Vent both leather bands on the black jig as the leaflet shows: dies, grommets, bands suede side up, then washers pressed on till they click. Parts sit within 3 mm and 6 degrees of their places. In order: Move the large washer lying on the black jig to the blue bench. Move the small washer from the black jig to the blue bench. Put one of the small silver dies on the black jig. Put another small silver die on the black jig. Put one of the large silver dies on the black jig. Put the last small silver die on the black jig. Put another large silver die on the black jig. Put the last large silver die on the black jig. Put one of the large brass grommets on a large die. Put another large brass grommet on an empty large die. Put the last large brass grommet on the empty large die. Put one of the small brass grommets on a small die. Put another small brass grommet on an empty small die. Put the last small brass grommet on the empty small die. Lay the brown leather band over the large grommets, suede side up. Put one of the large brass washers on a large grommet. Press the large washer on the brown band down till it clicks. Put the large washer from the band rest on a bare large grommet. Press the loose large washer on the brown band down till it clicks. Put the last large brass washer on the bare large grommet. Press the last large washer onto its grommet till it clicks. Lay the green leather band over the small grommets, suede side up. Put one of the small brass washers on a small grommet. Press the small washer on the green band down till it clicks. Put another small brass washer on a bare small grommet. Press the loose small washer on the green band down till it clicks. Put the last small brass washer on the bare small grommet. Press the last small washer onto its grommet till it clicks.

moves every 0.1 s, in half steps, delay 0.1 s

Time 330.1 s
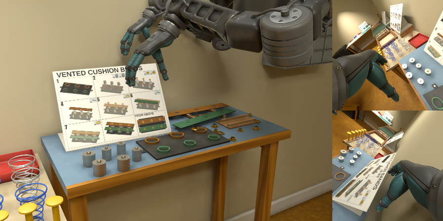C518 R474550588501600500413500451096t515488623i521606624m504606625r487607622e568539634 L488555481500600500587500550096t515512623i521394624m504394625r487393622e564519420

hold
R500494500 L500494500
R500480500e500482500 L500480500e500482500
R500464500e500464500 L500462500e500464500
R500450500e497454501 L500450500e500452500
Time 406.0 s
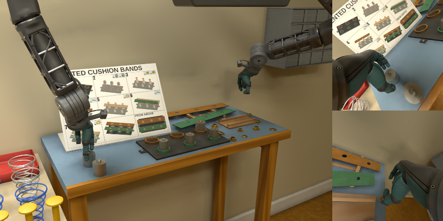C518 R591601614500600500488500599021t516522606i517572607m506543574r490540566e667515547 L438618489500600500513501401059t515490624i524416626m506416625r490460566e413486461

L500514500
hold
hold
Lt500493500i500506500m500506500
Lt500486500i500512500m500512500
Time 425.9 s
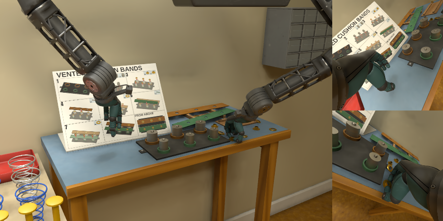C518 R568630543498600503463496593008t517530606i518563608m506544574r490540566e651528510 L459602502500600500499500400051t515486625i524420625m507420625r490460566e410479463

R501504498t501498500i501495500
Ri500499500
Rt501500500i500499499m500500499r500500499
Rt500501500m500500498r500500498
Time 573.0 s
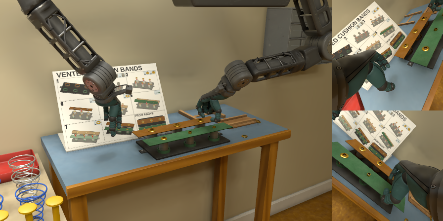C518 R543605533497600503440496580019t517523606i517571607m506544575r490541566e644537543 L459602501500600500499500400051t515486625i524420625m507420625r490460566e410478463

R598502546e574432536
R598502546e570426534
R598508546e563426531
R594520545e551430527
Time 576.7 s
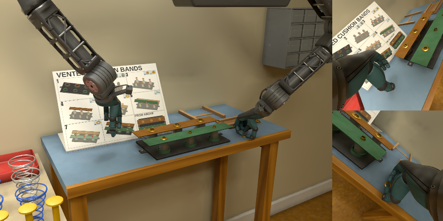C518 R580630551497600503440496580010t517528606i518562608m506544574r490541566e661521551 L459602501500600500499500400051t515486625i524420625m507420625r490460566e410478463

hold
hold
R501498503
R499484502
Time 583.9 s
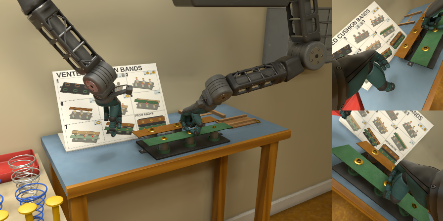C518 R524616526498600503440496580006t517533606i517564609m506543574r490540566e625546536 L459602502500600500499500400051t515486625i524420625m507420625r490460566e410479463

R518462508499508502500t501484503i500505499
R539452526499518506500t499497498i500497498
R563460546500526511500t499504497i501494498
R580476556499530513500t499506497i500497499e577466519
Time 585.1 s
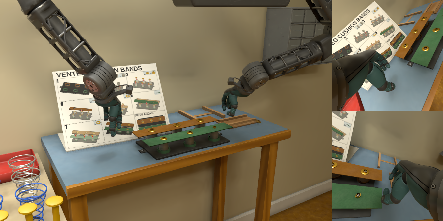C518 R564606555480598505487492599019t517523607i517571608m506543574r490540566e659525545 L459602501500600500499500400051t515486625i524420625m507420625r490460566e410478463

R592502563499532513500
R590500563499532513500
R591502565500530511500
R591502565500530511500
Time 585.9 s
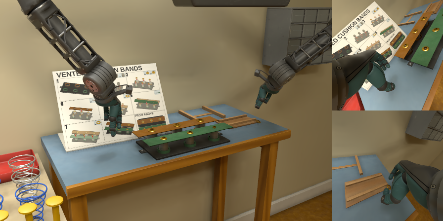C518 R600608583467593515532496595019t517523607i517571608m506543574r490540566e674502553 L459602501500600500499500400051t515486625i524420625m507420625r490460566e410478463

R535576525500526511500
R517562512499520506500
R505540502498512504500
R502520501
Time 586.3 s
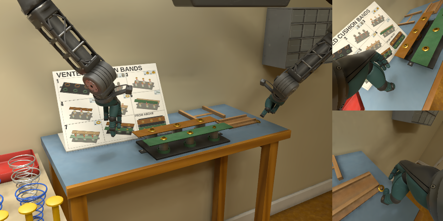C518 R609621589464591520549500587019t517523607i517571608m506543574r490540566e671508552 L459602501500600500499500400051t515486625i524420625m507420625r490460566e410478463

hold
R500500500
hold
hold
hold
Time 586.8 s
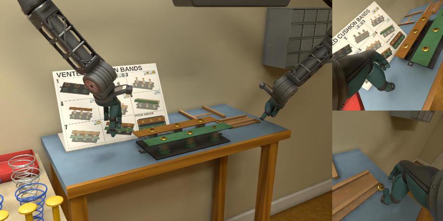C518 R609624589464591521551501586019t517523607i517571608m506543574r490540566e670510551 L459602501500600500499500400051t515486625i524420625m507420625r490460566e410478463

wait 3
R491510505
R482518510
R480522511
R482520510
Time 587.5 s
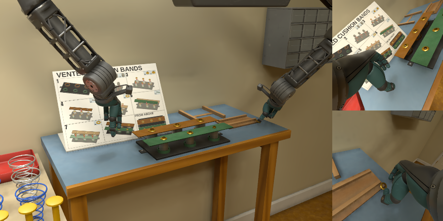C518 R607626591463591521551501586019t517523607i517571608m506543574r490540566e668512551 L459602501500600500499500400051t515486625i524420625m507420625r490460566e410478463

R488518508
R491516505
hold
hold
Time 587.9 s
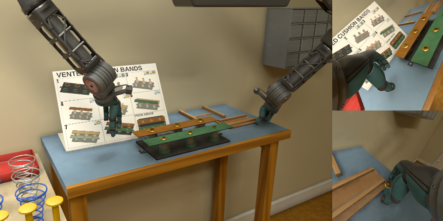C518 R605630592464591521551501586019t517523607i517571608m506543574r490540566e665516550 L459602501500600500499500400051t515486625i524420625m507420625r490460566e410478463

R500500500
Rt500504500i500495500
hold
Rt500504500i500495500
Ri501495500
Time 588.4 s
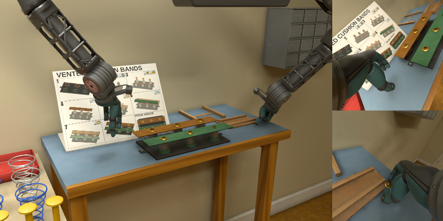C518 R604630592464591521551501586015t517526607i517567608m506543574r490540566e665517550 L459602501500600500499500400051t515486625i524420625m507420625r490460566e410478463

Ri501495500
Rt501502500i501495500
Rt501504500i500499500
Rt500502500i500499500
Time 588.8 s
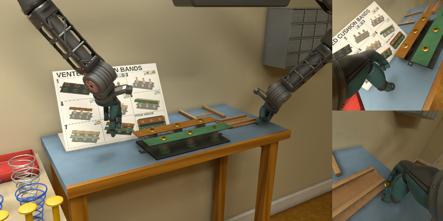C518 R605630592464591521551501586010t517527607i518562608m506543574r490540566e665517550 L459602501500600500499500400051t515486625i524420625m507420625r490460566e410478463

Rt500501499i500498499m500500499r500500499
Rm500500498r500500498
Rm500500497r500500497
hold
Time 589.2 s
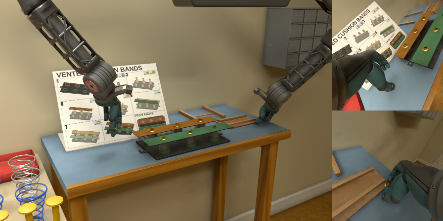C518 R605630592464591521551501586009t517528606i518562608m506544572r490540564e665517550 L459602501500600500499500400051t515486625i524420625m507420625r490460566e410478463

hold
hold
R499492502
R500476500
R495454496500498496500
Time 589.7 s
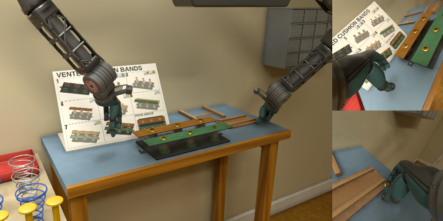C518 R604629592463591521551501586009t517528606i518562608m506543571r490540563e665516550 L459602501500600500499500400051t515486625i524420625m507420625r490460566e410478463

R486436487500494491500
R467434470497490488500
R446448449496486485500e501496503
R429468433496484485500e485524493
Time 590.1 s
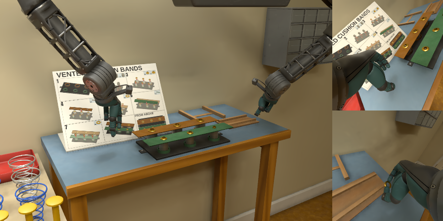C518 R602618589468593519548499588009t517528606i518562608m506543571r490540563e669511551 L459602502500600500499500400051t515486625i524420625m507420625r490460566e410478463

R420484429496484485500e473544481
R419494426496486485500e464556473
R420496424497486483500e456560471
R420498424497486483500
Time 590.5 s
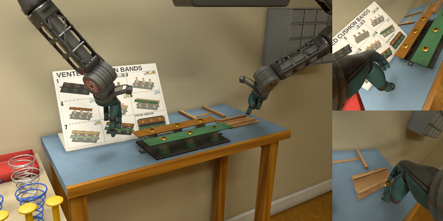C518 R587613574477596513538497593009t517528606i518562608m506543571r490540563e665518548 L459602501500600500499500400051t515486625i524420625m507420625r490460566e410478463

R421498427496484485500
R422498425496484485500
R421498427496484485500e436554467
R421498427496486485500e429552468
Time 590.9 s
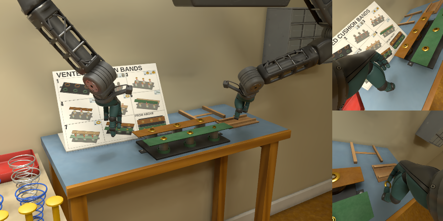C518 R569613556489599507525496597009t517528606i518562608m506543571r490540563e650533539 L459602502500600500499500400051t515486625i524420625m507420625r490460566e410478463

R422498430496486485500e427548467
R434498437496488485500e435538469
R453498454496490489500e451526478
R472498474498494495500
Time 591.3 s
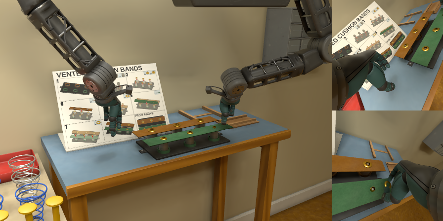C518 R555612542499600504516496599009t517528606i518562608m506543571r490540563e637541533 L459602501500600500499500400051t515486625i524420625m507420625r490460566e410478463

R490500489499498497500
R498500495
hold
hold
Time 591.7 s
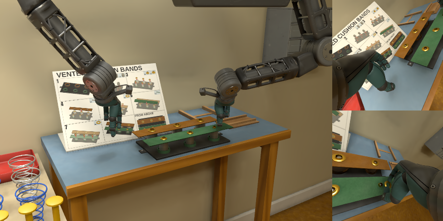C518 R553612539501600503514497599009t517528606i518562608m506543571r490540563e635542532 L459602501500600500499500400051t515486625i524420625m507420625r490460566e410478463

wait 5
R491506500
R482510501
R477512503
R481512503
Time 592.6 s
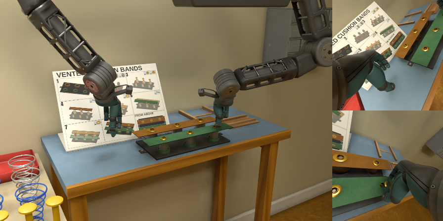C518 R551613539500600503514497599009t517528606i518562608m506543571r490540563e634543531 L459602501500600500499500400051t515486625i524420625m507420625r490460566e410478463

R490510502
R496510500
R500510500
R500510500
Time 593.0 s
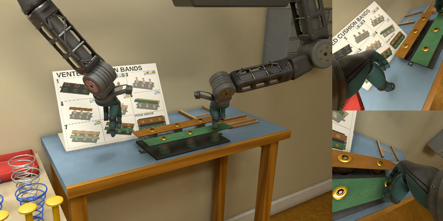C518 R548615540501600503514497599009t517528606i518562608m506543571r490540563e631544531 L459602501500600500499500400051t515486625i524420625m507420625r490460566e410478463

hold
R500502500
hold
hold
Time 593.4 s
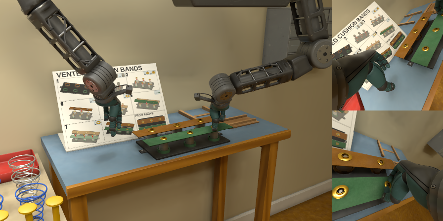C518 R548617540501600503514497599009t517528606i518562608m506543571r490540563e631544531 L459602501500600500499500400051t515486625i524420625m507420625r490460566e410478463

hold
hold
Ri500499500
Rt500498500i500502500
Rt500495501i500504500
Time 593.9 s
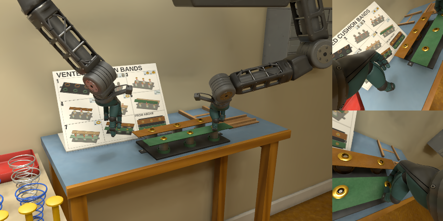C518 R548617540500600503514497599009t517528606i518562608m506543571r490540563e631544531 L459602501500600500499500400051t515486625i524420625m507420625r490460566e410478463

Rt500496500
Rt499499500i499505500m500500501r500500501
hold
Rt500501500m500500502r500500502
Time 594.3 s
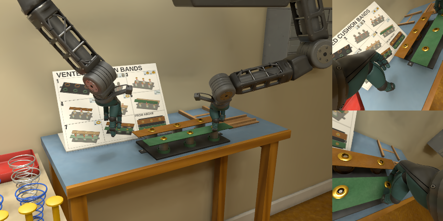C518 R548617540501600503514497599016t517525606i517567608m506543572r490540563e631544531 L459602501500600500499500400051t515486625i524420625m507420625r490460566e410478463

R500496500
R503488499
R505486498t501505500i501495500m500500501r500500501
Rr500500501
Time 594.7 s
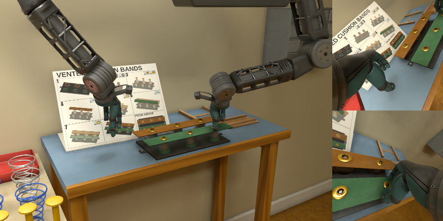C518 R549615540500600503514497599015t517526606i517569608m506543573r490540565e631544531 L459602501500600500499500400051t515486625i524420625m507420625r490460566e410478463

Ri500495500
Rt500502500i500496500
hold
Rt500502500
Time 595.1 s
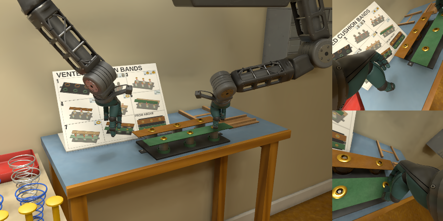C518 R549615539501600503514497599007t518531606i518562608m506543574r490540566e632543531 L459602501500600500499500400051t515486625i524420625m507420625r490460566e410478463

Rt500499500i501498499
Rt500501499i501496498m500500499r500500499
R500504500t500500499i500499499m500500501r500500501
R500510500t500504499i500497499m500500499r500500499
R498514499t500501501i500502501m500500501r500500501
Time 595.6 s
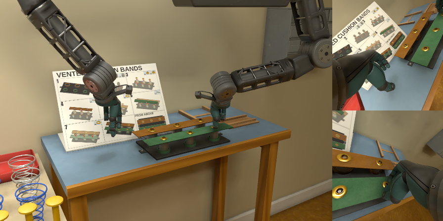C518 R549615539501600503514497599004t518532606i518559607m506543574r490540566e632543531 L459602501500600500499500400051t515486625i524420625m507420625r490460566e410478463

R498514499i500502501
R501516498t500499501
R502518496i499502502
R502520496t500498503i499502503
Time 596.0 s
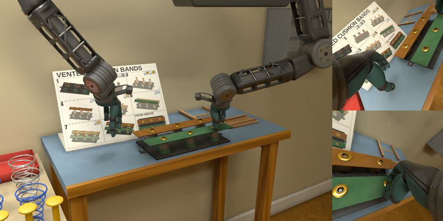C518 R549617539500600504514496599002t517535604i519560606m506543574r490540566e631544530 L459602502500600500499500400051t515486625i524420625m507420625r490460566e410479463

Ri499503503
Rt501499502i500501502r500500499
Rt501502501i500498501m500500497r500500497
Rt502505500i501495500
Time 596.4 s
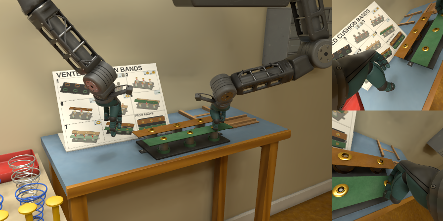C518 R549617539500600504515496599001t517535603i519560605m506543574r490540566e631544530 L459602502500600500499500400051t515486625i524420625m507420625r490460566e410479463

R501512498t501504500i500496500
R503506497t501500502i500499502m500500501r500500501
R503494497t500487503i498511502m500500502r500500502e501498507
R503478499t499477509i497524511m500500502r500500502
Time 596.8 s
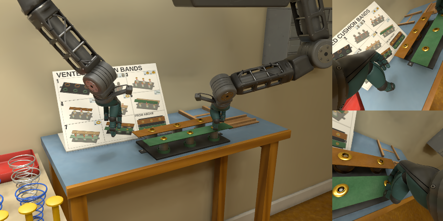C518 R549617539500600503514497599001t517536604i519560606m506543572r490540564e631544530 L459602502500600500499500400051t515486625i524420625m507420625r490460566e410479463

R503462512t496476511i496525511
R506450536t497486506i498514506
R511452562t499493503i500503501
R514464585498500499500
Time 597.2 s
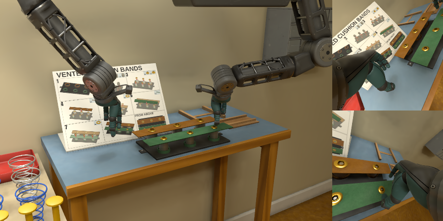C518 R550608543500600503514497599038t514511614i515585617m506543574r490540566e634543532 L459602501500600500499500400051t515486625i524420625m507420625r490460566e410478463

R517480598t500499501e524486553
R518488602t501500500e523486556
R519492605500500500500e520484553
R518492602e518482548
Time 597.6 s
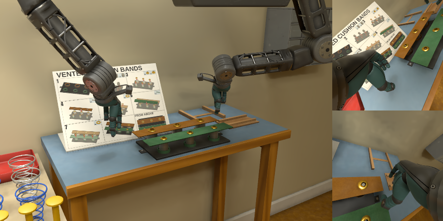C518 R553604564501600502514498599040t515509615i515585617m506543574r490540566e639540542 L459602502500600500499500400051t515486625i524420625m507420625r490460566e410478463

R517492604497500501500
R517492604
R518494602
R519494599
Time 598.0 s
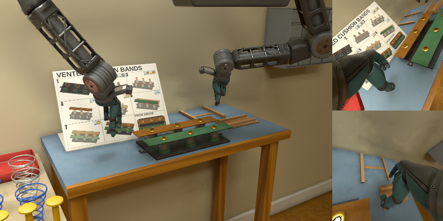C518 R556603585500600501514499599040t515509615i515585617m506543574r490540566e642536552 L459602502500600500499500400051t515486625i524420625m507420625r490460566e410478463

R516494586498500499500e507484538
R513494563e503488532
R505496537
R502500514
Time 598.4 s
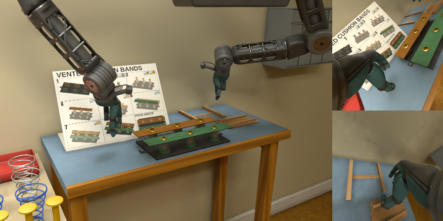C518 R559602601500600500514500599040t515509615i515585617m506543574r490540566e644533559 L459602502500600500499500400051t515486625i524420625m507420625r490460566e410478463

hold
hold
hold
hold
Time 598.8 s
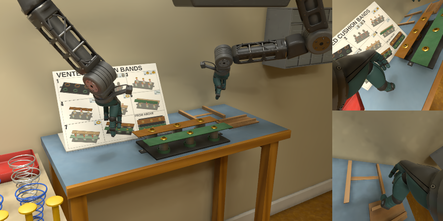C518 R559602602500600500514500599040t515509615i515585617m506543574r490540566e644533560 L459602501500600500499500400051t515486625i524420625m507420625r490460566e410478463

hold
hold
hold
hold
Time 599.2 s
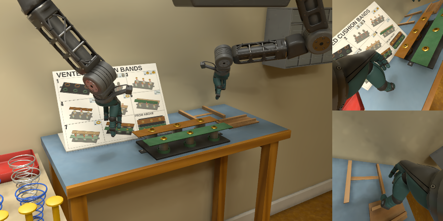C518 R559602602500600500514500599040t515509615i515585617m506543574r490540566e644533560 L459602501500600500499500400051t515486625i524420625m507420625r490460566e410478463

done
